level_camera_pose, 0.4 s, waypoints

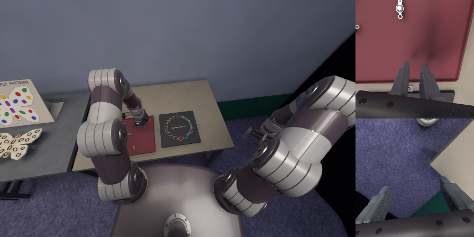R 417 654 284, -1 100 0, -87 0 49, 94. L -224 732 428, 1 100 0, 7 0 100, 23. Base. Camera 791, 0 83 55, 100 0 0
R604663321499600500413500549094 L444683357501600500507500600023 B500500500

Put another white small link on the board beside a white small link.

R604663321500600500413500549094 L422686349500600499495501600023
